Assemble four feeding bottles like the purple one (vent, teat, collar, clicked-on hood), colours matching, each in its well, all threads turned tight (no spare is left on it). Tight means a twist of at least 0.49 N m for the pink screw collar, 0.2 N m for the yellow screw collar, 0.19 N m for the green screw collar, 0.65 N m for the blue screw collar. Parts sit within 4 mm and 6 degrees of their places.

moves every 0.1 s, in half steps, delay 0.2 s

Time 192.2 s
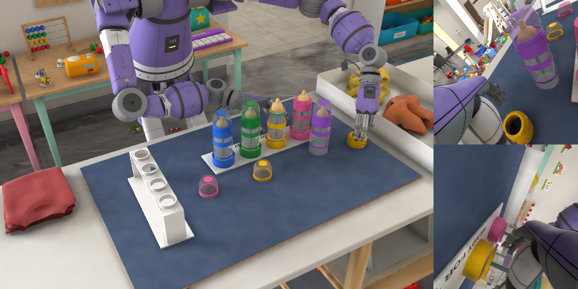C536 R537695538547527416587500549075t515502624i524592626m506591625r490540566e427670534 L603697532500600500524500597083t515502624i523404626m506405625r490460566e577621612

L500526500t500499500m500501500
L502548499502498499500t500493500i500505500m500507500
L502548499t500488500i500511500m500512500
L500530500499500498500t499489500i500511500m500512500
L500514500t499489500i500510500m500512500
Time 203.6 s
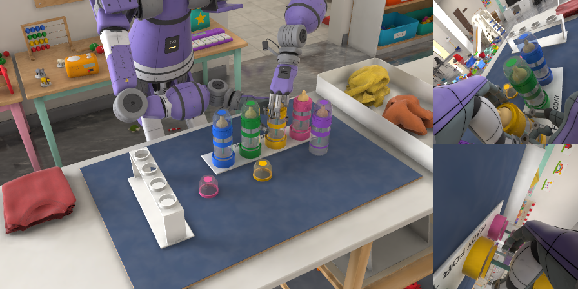C536 R538695536547527416587500549051t515513625i524579625m506579625r490542556e427670534 L539678534500600501537499593050t515487624i524421625m506422625r490459559e578601618

L498500501500574500500r500499499
L498500501500582503500
L498500501501594502500
L498500501500602500500e480518423
L497500500500604500500
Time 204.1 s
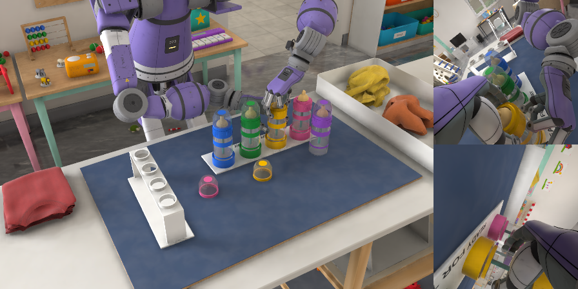C536 R538695536547527416587500549051t515513625i524579625m506579625r490542556e427670534 L539678534500600501586500551050t515487624i524421625m506422625r490458557e577607611

L498500501500604500500e466506409
L500500503500604500500
L501498502499606498500e458498419
L500500500500604497500
L500498500500602497500e459492438
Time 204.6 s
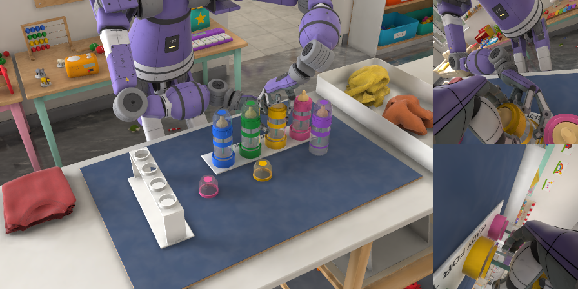C536 R538695536547527416587500549051t515513624i524579625m506579625r490542556e427670534 L539678534499600500591501458050t515487624i524421625m506422625r490458556e570611589

L501498502502602499500
L503498500500596497500e471488462
L503498500500562497500
L501498502500522497500
hold
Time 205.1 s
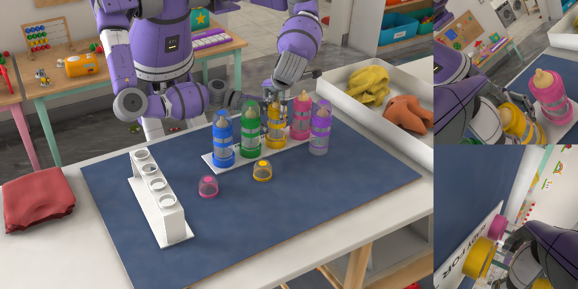C536 R538695536547527416587500549051t515513625i523579625m506579625r490542556e427670534 L539679534500600500518500402050t516487624i524421625m506422625r490458556e560609574

hold
L502498499500500500500
hold
Lt500486498i499507499m500507498
L500496500t500501500i500501500m500501500
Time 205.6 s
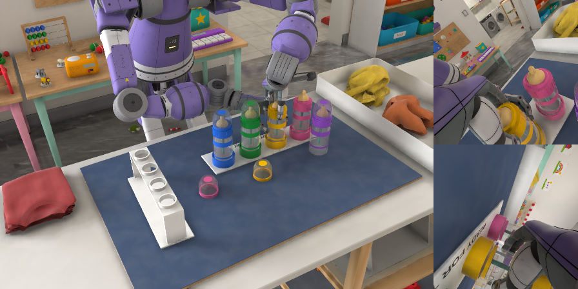C536 R538695536547527416587500549051t515513625i523579625m506579625r490542556e427670534 L539679534500600500509500400050t516487624i524421625m506422625r490458556e559609574

Li500499500m500499500
L500496500t500501500i500498500m500498500
L500496500500478500500t500501500i500498500m500498500
L500498500500438500500t500502500i500497500m500497500e514504517
L501500502500410500500t500507500i500492500m500492500r500501503
L501500502500400500500t500505500i500493500r500501505e535506546
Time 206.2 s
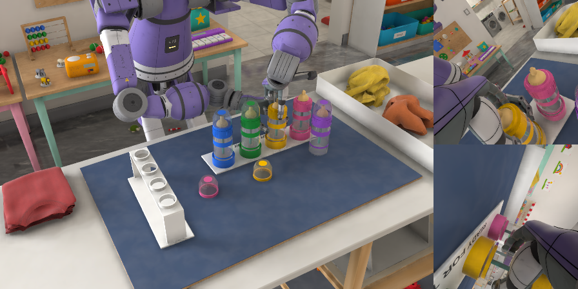C536 R538695536547528416587500549051t515513625i523579625m506579625r490542556e427670534 L539678534500600500515500401056t516490625i524419625m506420626r490458556e559609574

L500502500500400500500t499503500r500501505
Rt503528494m499488497r500501500 L499500498500400500500r500501506e539504563
L500500500498400501500
L500500500498402501500r500501503e539494583
L500500500498404501500t500499500m501500500
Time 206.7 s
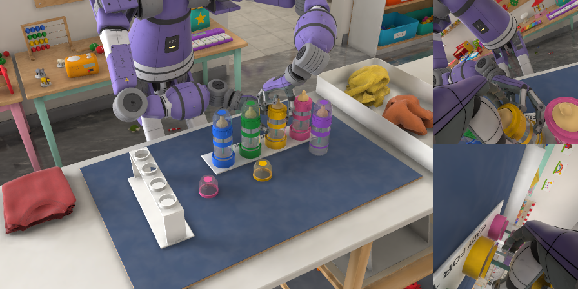C536 R538695536547528416587500549051t515513624i523579625m506579625r490542556e427670534 L539678534501600501587500451069t515495625i524412625m506412626r490459562e568610587

L500500500498402501500r500500501e528488585
L500500500498404501500
L500500500498406501500
L500500500500412500500e509472555
L500500500500424500500
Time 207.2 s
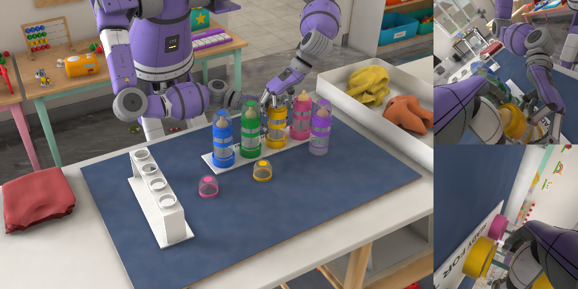C536 R538695536547528416587500549051t515514624i523579625m506579625r490543556e427670534 L539678534500600501592499540068t515495625i524412625m507412626r490460566e577608608

L498498501498434501500
L498500501498438501500e502496523
L498500501500436500500
L500500500500434500500
L500500497500430500500
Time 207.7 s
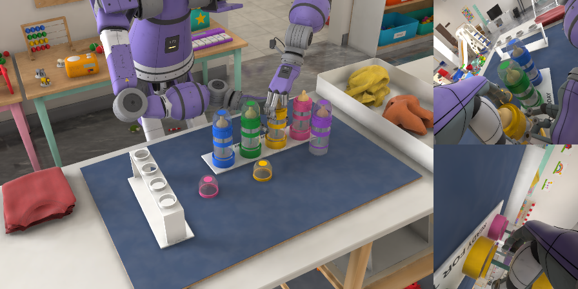C536 R538695536547527416587500549051t515514624i523579625m506579625r490543556e427670534 L539678534500600500544500590068t515495625i524412625m507412626r490460566e578602618

L503500498500420500500
L502500496500410500500
L500500497499402498500
L502500499499400498500e483516417
L500500500500400500500
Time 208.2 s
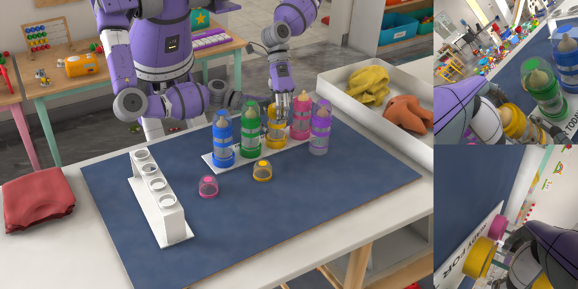C536 R538695536547527416587500549051t515514624i523579625m506579625r490543556e427670534 L539678534499600501474499597068t515495625i524412625m507412626r490460566e578608615

L500500500500400500500e468516405
L500502500502402499500
L500500500502406499500e464510420
L498502501502442499500
hold
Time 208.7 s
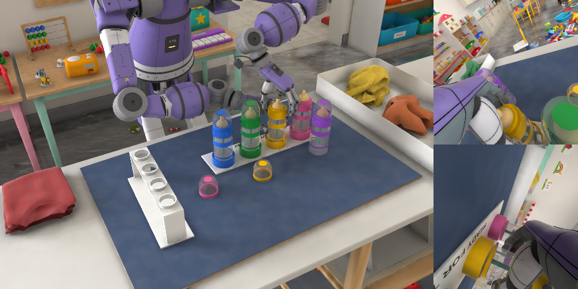C536 R538695536547527416587500549051t515514624i523579625m506580625r490543556e427670534 L539678534499600499407500536068t515495625i524412625m507412626r490460566e571613593

hold
L501500502503500500500
hold
hold
L500502500t500498500i500503500m500503500
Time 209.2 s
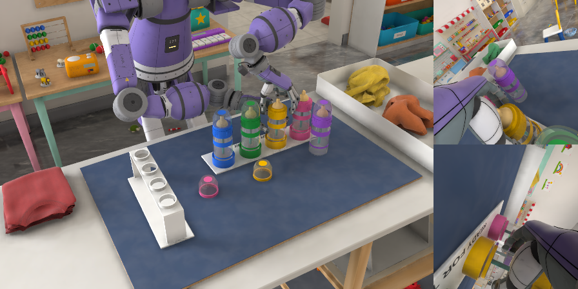C536 R538695536547528416587500549051t515514624i523579625m506580625r490543556e427670534 L539678534500600499401500511068t515495625i524412625m507412626r490460566e568614586

L500506500t500492500i500509500m500509500
L500508500t500489500i500512500m500512500
L500506500500508500500t500489500i500512500m500512500
L502504499500546500500t500502500i500501500m500501500
L500502497500586500500t500491499i499503499m500504498r500500499e531478561
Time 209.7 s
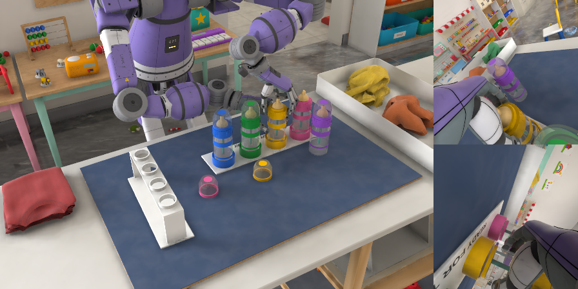C536 R538695536547528416587500549051t515514624i523579625m506579625r490543556e427670534 L539679534500600500401500512053t515489625i524421625m507420626r490460566e568614586

L500502500500604500500t501480497i499507499m499508497r500500497
L498500501498610501500t501472495i499511498m499512496e536476600
L498500501498610501500r500500497
L500500500498608501500t500473495i499514498m500514497r500500497
L500500500500600500500e510478566
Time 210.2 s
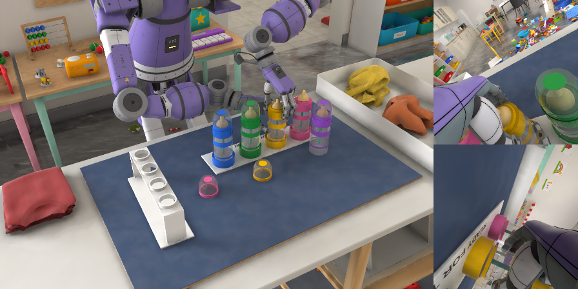C536 R538695536547528416587500549051t515514624i523579625m506580625r490543556e427670534 L539679534500600500442500581051t516487624i524422625m506422625r490460563e575609603

L500500500500592500500r500500497e504466541
L498500501500580503500
Rt501527495m500488498 L500500500500566503500r500499497e498466497
L502500499498560501500
L502498499500556500500e499498491
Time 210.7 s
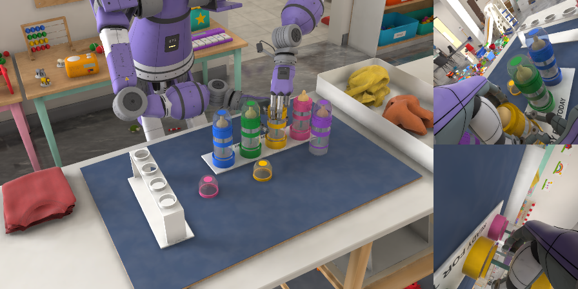C536 R538695536547527416587500549051t515514624i523579625m506580625r490543556e427669534 L539679534500600501523499597050t515487624i524422625m506422625r490460559e578603618

L502498499500558500500r500499498
L500500500500564500500
L498500501500568500500
L498500501500576500500
L500500500500592500500e489524442
